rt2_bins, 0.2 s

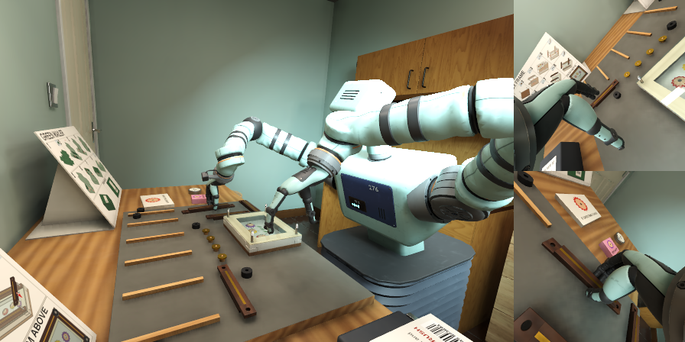R 558 -273 851, 0 0 -100, 9 -100 0, 22, tips 13 22 104, 17 57 105, 3 56 105. L 516 130 944, 0 0 -100, -100 0 0, 81, tips 12 10 103, 18 -89 104, 4 -90 106. Base. Camera 783 514 1131, -43 -88 -19, -90 43 5

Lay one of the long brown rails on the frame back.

0 128 128 128 128 128 128 207 128 130 128 128 125 128 128 125 128 128 128 128 128 128 128 0 128 128 128 128 128 128 128 128 128 128 128 128
